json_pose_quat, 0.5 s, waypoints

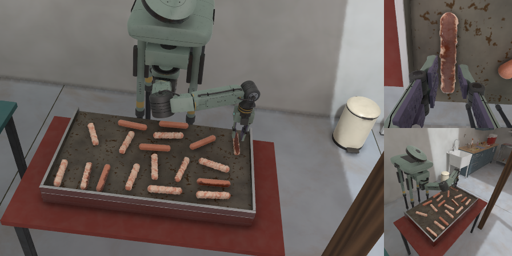R 471 366 67, 0 -3 -100, 8 -100 3, 27. Base. Camera 1789 153 1284, -74 0 -68, -8 99 9
{"arm": {"position": [0.471, 0.366, 0.067], "rotation": [0.013, 0.999, 0.038, -0.001], "gripper": 0.027}, "base": [0.000, 0.000, 0.000]}

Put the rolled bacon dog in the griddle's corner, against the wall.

{"arm": {"position": [0.470, 0.364, 0.069], "rotation": [0.005, 0.999, 0.037, -0.003], "gripper": 0.043}}
